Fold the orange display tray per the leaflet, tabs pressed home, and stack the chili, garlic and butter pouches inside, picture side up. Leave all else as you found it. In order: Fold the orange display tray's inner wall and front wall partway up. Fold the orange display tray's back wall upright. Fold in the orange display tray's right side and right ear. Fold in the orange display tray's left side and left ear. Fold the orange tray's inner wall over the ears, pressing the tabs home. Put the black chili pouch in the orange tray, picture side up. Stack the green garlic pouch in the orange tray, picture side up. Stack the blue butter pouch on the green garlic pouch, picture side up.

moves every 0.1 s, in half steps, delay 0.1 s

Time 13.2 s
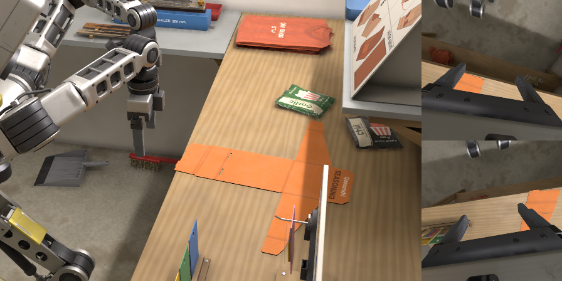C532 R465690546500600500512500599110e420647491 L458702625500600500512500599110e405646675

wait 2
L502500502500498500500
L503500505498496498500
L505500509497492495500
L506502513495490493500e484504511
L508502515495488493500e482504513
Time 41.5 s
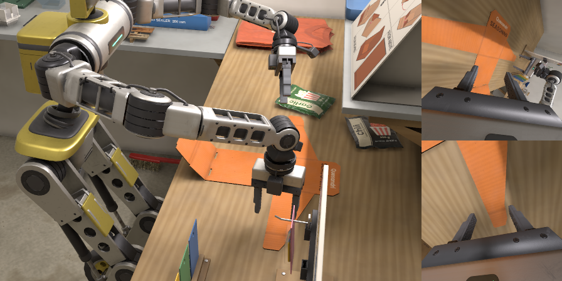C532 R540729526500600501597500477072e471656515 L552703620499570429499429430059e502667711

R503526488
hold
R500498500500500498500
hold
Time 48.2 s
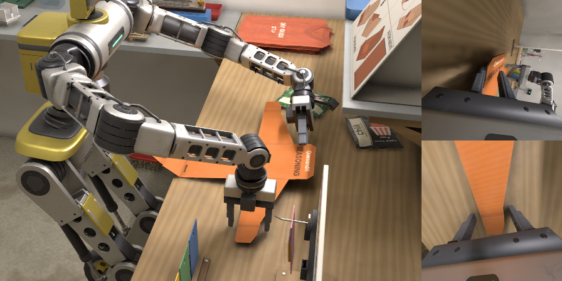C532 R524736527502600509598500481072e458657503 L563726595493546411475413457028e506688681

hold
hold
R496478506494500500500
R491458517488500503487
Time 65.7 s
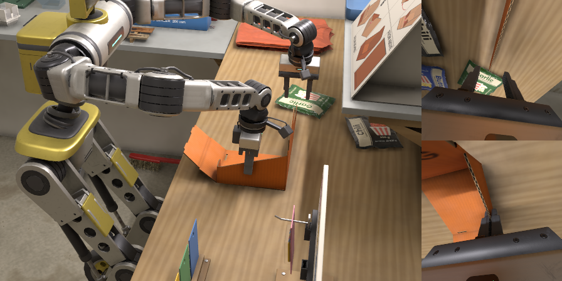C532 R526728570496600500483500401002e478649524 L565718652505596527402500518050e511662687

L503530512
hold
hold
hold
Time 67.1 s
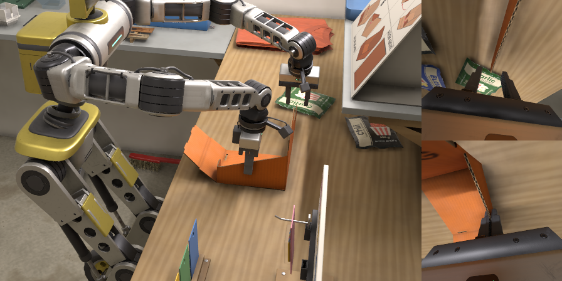C532 R526728570496600500483500401002e478649524 L566727654505596529402500519030e511665687

L504540500
L502526500
hold
hold
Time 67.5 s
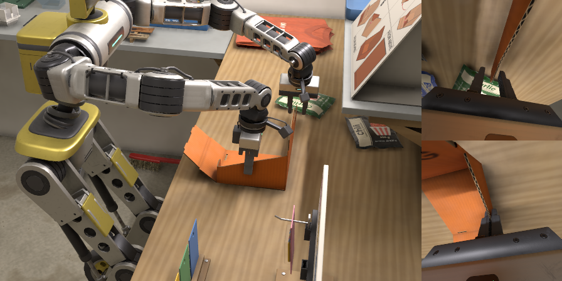C532 R526728570496600500483500401002e478649524 L567732654506596529402500519030e511668686

L502502500500500500470
hold
hold
hold
hold
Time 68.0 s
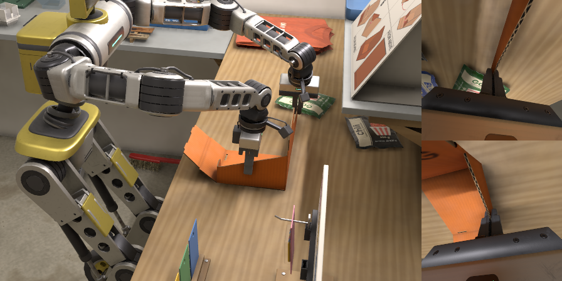C532 R526728570496600500483500401002e478649524 L567732654506596528402501519002e511668686

hold
L492500499500486502500
L480500500500468502500
L468502499500452502500
L459502495500438502500
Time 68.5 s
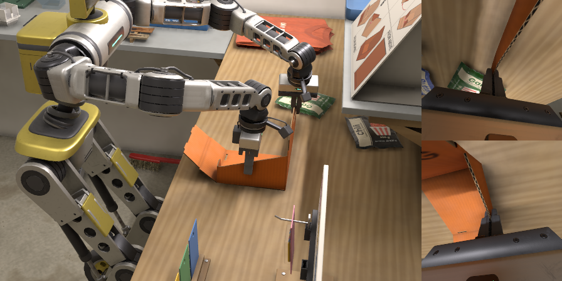C532 R526728570496600500483500401002e478649524 L564732655501596529400501503002e511668687

L455500493500432502500
L453500492500430502500
L453500490500430502500
L453500488500430502500
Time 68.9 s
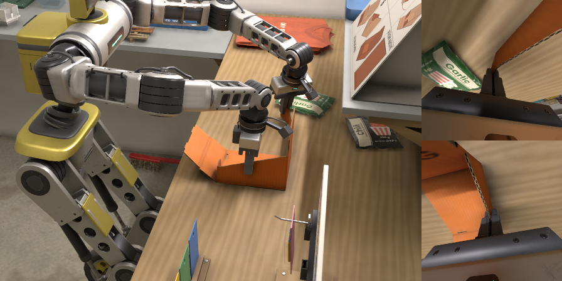C532 R526728570496600500482500402002e477649524 L554732654487596526411501454002e510670690

L454500481500430502500
L454500478500430502500
L454500476500432502500
L454502474500432502500
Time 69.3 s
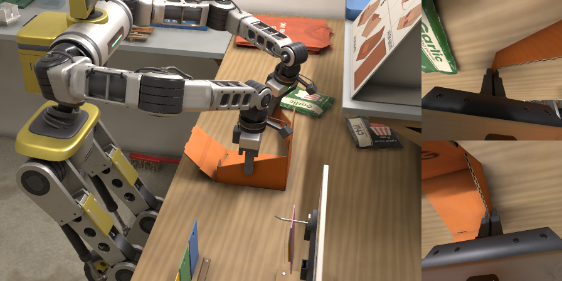C532 R526728570496600501482500402002e477649524 L544732650476596516446501416002e508672695

L458500471500432502500
L459500469498432502500
L461500467498430502500
L465500465500430502500
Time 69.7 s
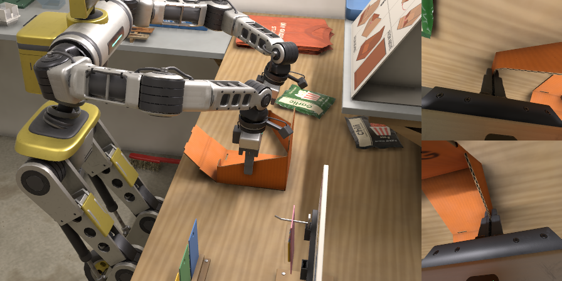C532 R526728570496600501482500402002e477649524 L535732644472596502494500400002e506675701

L467500462500430502500
L469500462500430502500
L471502460498432502500
L473500458500432502500
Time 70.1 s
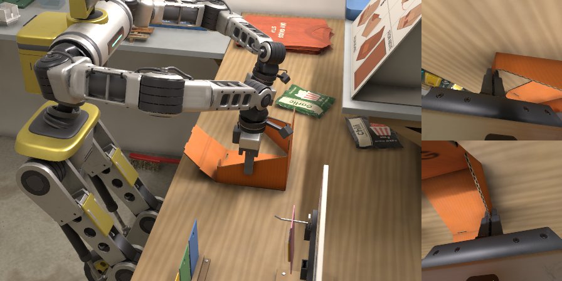C532 R526728570496600501482500402002e477649524 L527732636475596487545500411002e503677705

L472500454500430502500
L476500452500430502500e496502506
L476500446500430502500
L473500438500434502500
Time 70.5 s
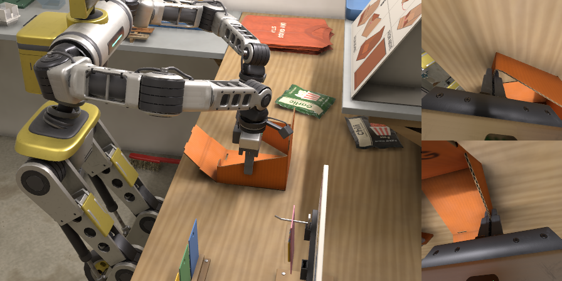C532 R526728570496600501482500402002e477649524 L521732626484596476583500445002e503678706

L468502424498448502500
L465502416498462502500
L472500424500478502500
L482500443
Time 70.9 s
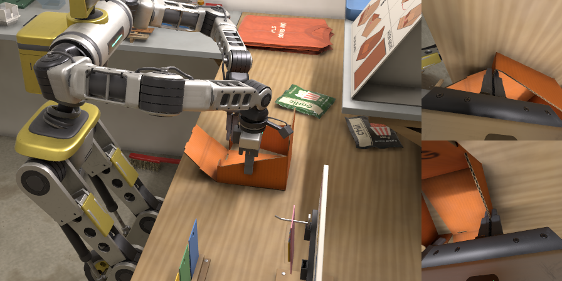C532 R526728570496600501482500402002e478649524 L514732610494596472597500477002e506680695

L494502470
L499502490498498500512
hold
hold
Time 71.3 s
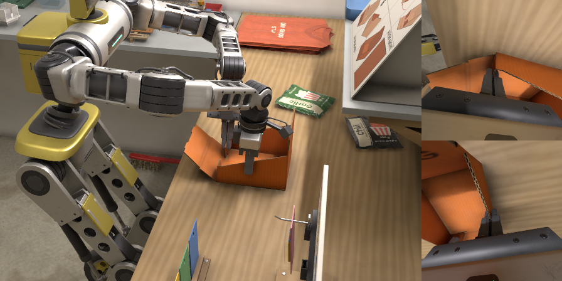C532 R526728570496600501482500402002e478649524 L513732604495596472598499479014e507681691

hold
hold
hold
hold
L502480500
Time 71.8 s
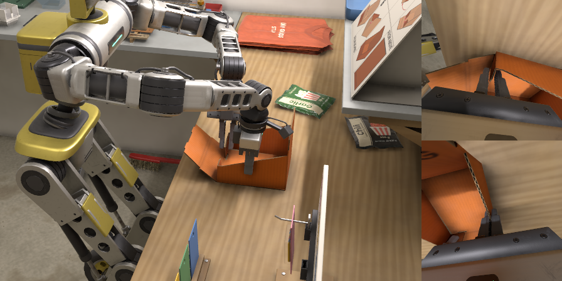C532 R526728570496600501482500402002e478649524 L512732604494596472598500479014e507681691

L500458500500504500500
L492446501502522496500
L484448503506544494496
L478456504509566489500
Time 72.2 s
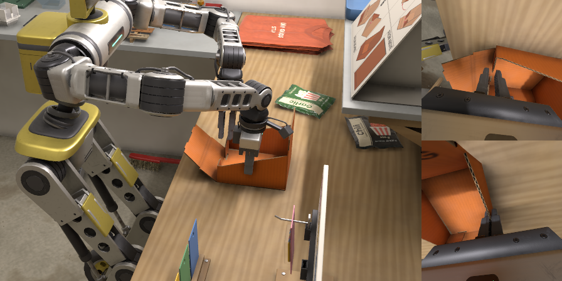C532 R526728570496600501482500402002e478649524 L511722605492596474593498463010e509676690

L476468506509582485500
L474474506511588485500
L477476508511590485496
L476474506511590485500
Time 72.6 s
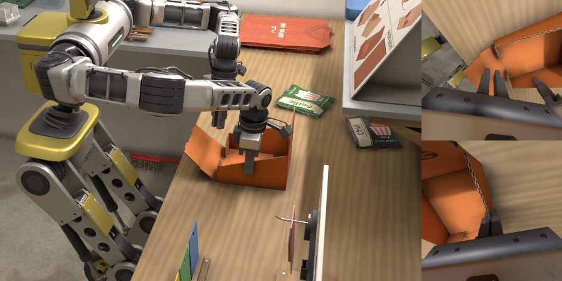C532 R526728570496600501482500402002e478649524 L505715606491599488551494414002e511670685

L474476506511590485495
L474480506511590485500e506468473
L474484504509590485500e504472474
L474490502509590485500e502480474
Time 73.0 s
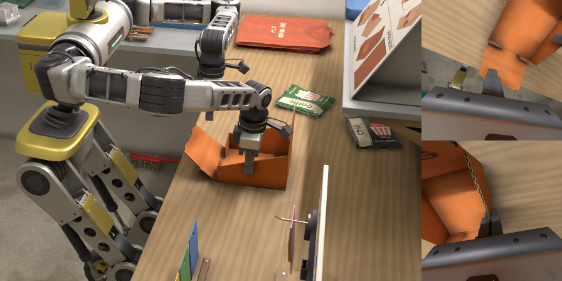C532 R526728570496600501482500402002e478649524 L499711607499600499485499401000e512663679

L474494500509590485500e502484476
L472500498509590487500e502482478
L472504498509590487500
L471504494509592487500
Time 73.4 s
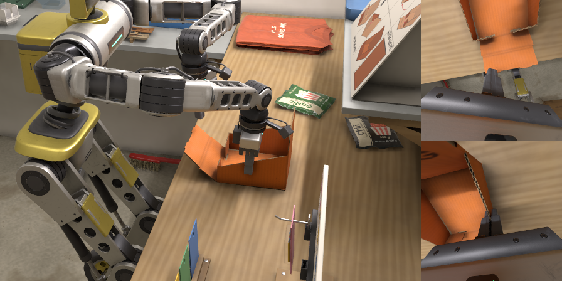C532 R526728570496600501482500402002e478649524 L493710607511599503427510433000e512660673

L469506494509592489500
L469504494509590489500
L471504494507586489500
L476504496507572489500
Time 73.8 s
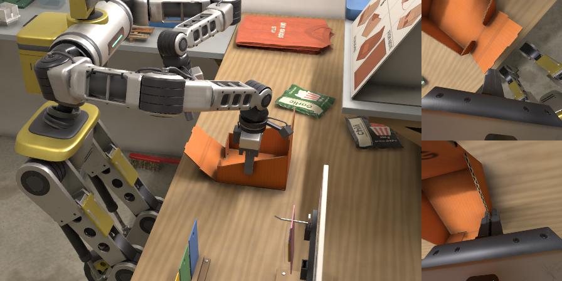C532 R526728570496600501482500402002e478649524 L486711606521598499402521495000e512658669

L482504495506552494500
L492502497502526498500
L498502498500508500500
hold
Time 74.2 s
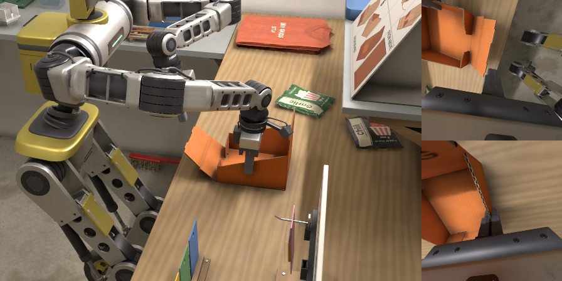C532 R526728570496600501482500402002e478649524 L484711606524597495405524519000e512657668

hold
R498510498 L502512502500500496500
R498508498 L502526506497500490500
L501542508497502484500
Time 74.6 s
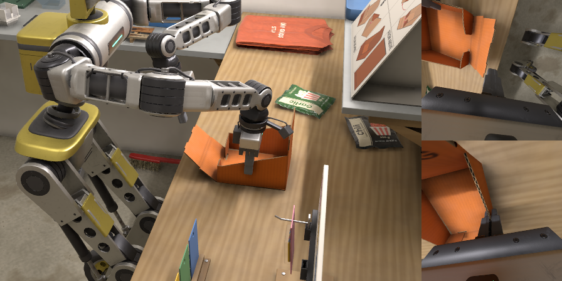C532 R526728570496600501482500402002e478649524 L484714606527596494406528519000e512658667

L503550508496502480500
L516550503494502476500
L532542500494500476500
L542516495497500484500
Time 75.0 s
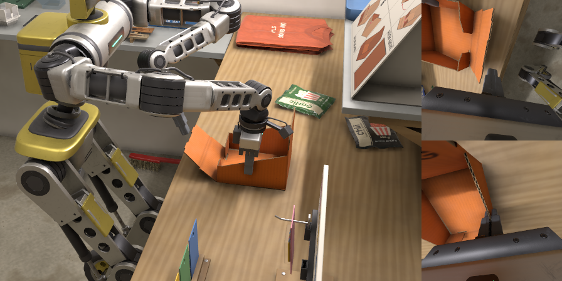C532 R526728570496600501482500402002e478649524 L487724607543590491412544519000e512662665

L548490492499500492500
L549474490
L549468490
L549466488
